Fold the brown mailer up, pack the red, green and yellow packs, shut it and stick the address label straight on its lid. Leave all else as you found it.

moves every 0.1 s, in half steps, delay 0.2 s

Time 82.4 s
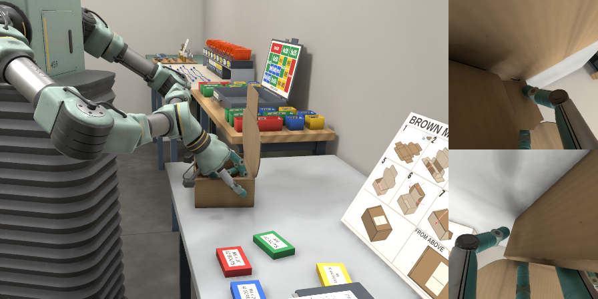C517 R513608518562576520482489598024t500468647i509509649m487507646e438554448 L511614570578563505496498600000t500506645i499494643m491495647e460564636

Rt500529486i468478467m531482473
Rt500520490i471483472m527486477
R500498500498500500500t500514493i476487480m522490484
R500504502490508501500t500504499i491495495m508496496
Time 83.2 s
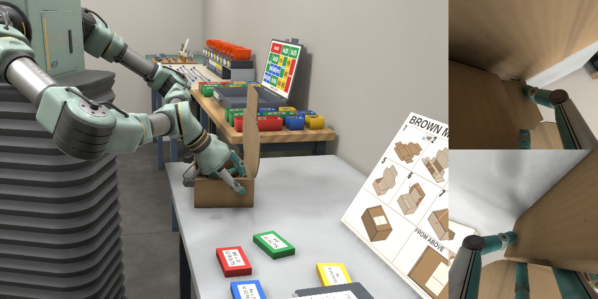C517 R514608518563577513487495599007t500480643i505502645m492502643e441554453 L511614570578562505496498600000t500506645i500494643m491495647e460564636

hold
Ri501499499
hold
hold
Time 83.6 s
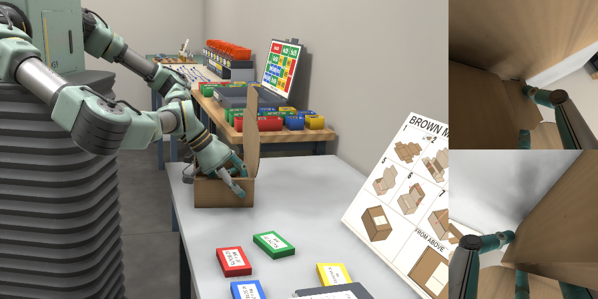C517 R514611519562578498496506600011t500477643i506503645m490503643e445555459 L511614570578563505496498600000t500506645i500494643m491495647e460565636

hold
Rt500498503i500500502m495505503
hold
Rt500499503
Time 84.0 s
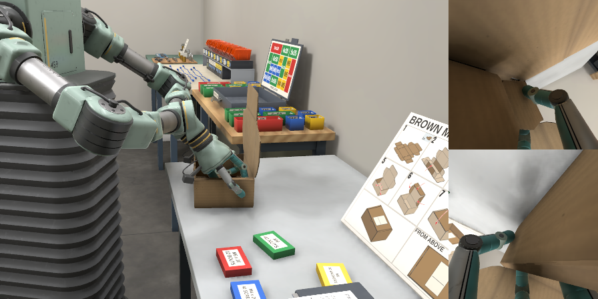C517 R514611519562578497496507600012t500476644i506504644m490504644e445555459 L511614570578562505496498600000t500506645i500494643m491495647e460564636

Rt500503501i498498501
Rt500505501i497497501m499501501
Rt500506500
Rt500506500
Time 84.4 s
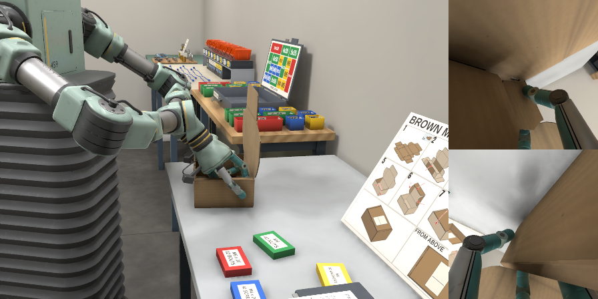C517 R514611519562579497496507600015t500477647i505505647m485508646e445555459 L511614570578562505496498600000t500506645i500494643m491495647e460564636

Rt500506497i493494495m508496497
Rt500516491i480487483m521489487
Rt500525485i470481471m530483477
R498496500504498499500t500526484i471482470m528485476
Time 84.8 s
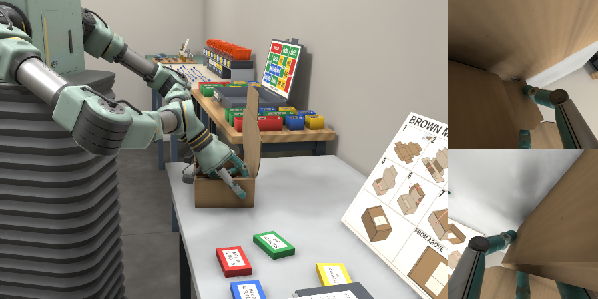C517 R514611518562579497496507600005t500482646i502502645m491504644e445555459 L511614570578563505495498600000t500506645i499494643m491495647e460565636

R496490501510492499500i470481470m527486477
R496486499516488498500
R496484499520484497500
R496484497522482497500
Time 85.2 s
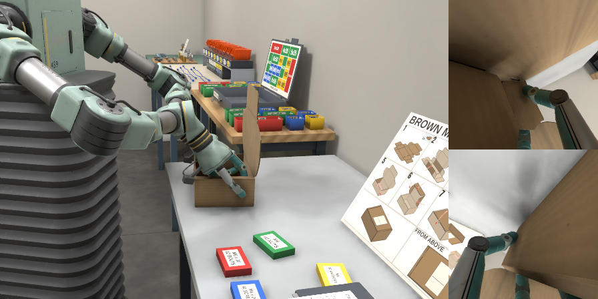C517 R514610518562578502493503600003t500483645i501502645m492503643e444554456 L511614570578562505496498600000t500506645i499494643m491495647e460564636

R496484497522482497500m527486478
R496486497518486498500
R496488499512490498500t500524486
hold
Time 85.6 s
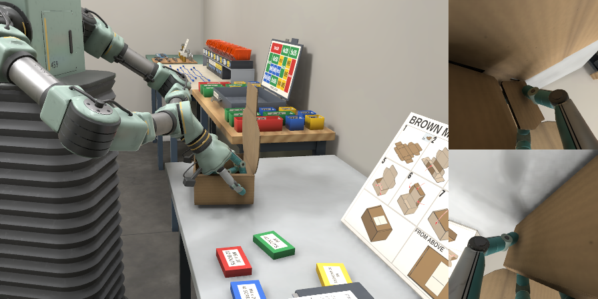C517 R514608518562577516484492598003t500484644i501503646m492504644e440553450 L511614570578562504496498600000t500506645i499494643m491495647e460564636

R498494500504498499500
Ri470480469 L499518504502496488500
hold
hold
hold
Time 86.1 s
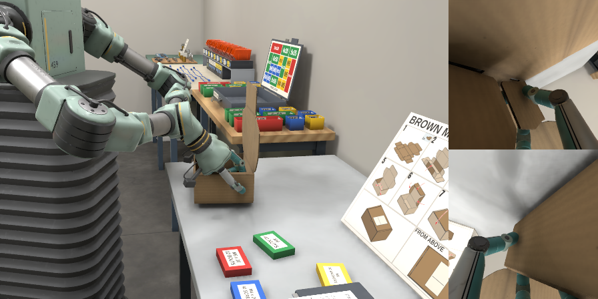C517 R514608518562576519483490598003t500484644i502503646m492504644e439553449 L511614570578562504496499600000t500506645i499494643m491495647e459564637

R500500500493504493500t500512494i483489486m515492490
R502502498486508488500t500499500i499500500m501500500
R506502497482512482500t500498500i501501500m499500500
R507502495481514478500t500497500i502501500m498501500
R507502495491512477500t500497500i502500499m498501499
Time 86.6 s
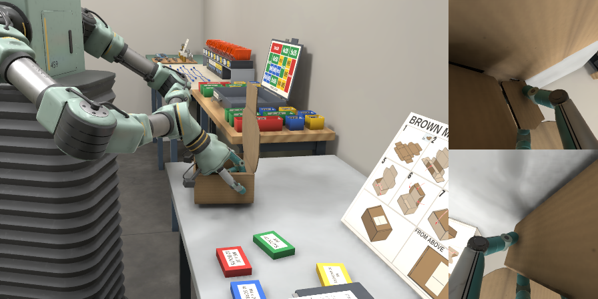C517 R514608518566574513486496599007t500482645i504505647m491506645e439555451 L511614570578562504496499600000t500506645i499494643m491495647e460564637

R505504495503508475500t500498500 L497518504
R505506495513504476500t500501500i500498498m498499499
R503508496519502477500t500504500m498499500
R503514496516500484500t500505500i498497498m498498500
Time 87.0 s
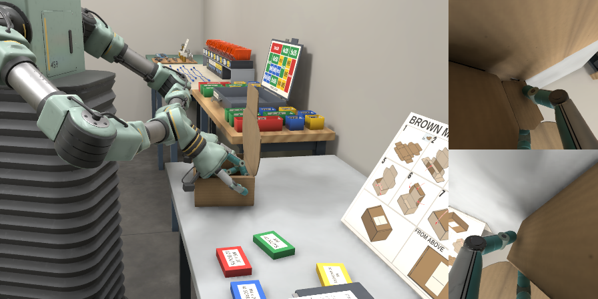C517 R515609517575565508491499600013t500480645i507507647m490507644e437561452 L511614570578562505496498600000t500506645i499494643m491495647e460564636

R501524496511500490500
R502530498507500495500i498496498m497498500
R500536498m498497500
R499542496504500499500t500502499
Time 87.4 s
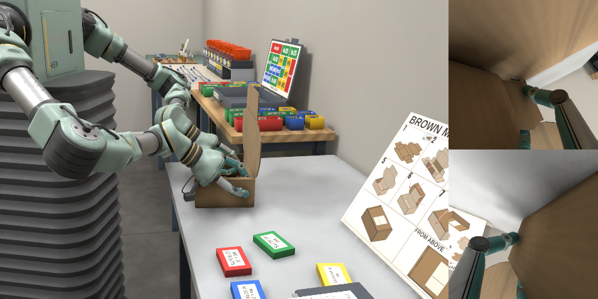C517 R516611517580559512490492599010t500484645i505506645m488508644e433564451 L511614570578562505495498600000t500506645i500494643m491495647e460565636

R499550496504500499500i500496500
R499550496m500497500
Rt500503499i502496501m501497500
hold
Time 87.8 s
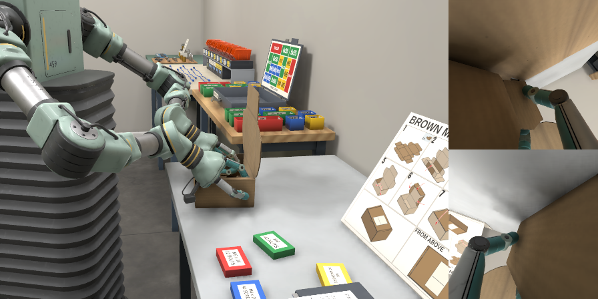C517 R516612517578562514490490599010t500484645i503505645m486507644e434564451 L511614570578562505495498600000t500506645i500494643m491495647e460564636

Rm502497499
Rt500504498i503496500
Rm503497498
Ri503496500
Rt500504498
Rt500505498i503496501m503497498
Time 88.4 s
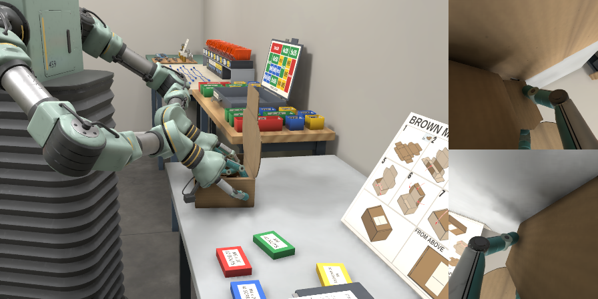C517 R516612517578562513490492599009t500484645i505505646m487507644e434563451 L511614570578562505495498600000t500506645i500494643m491495647e460564636

R499548496
R499550496i503496501m503497498
Rm503497498
Rm504497498
R499552496t500505497i502496499m504496498
hold
Rt500506497i502495499
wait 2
Ri501495499
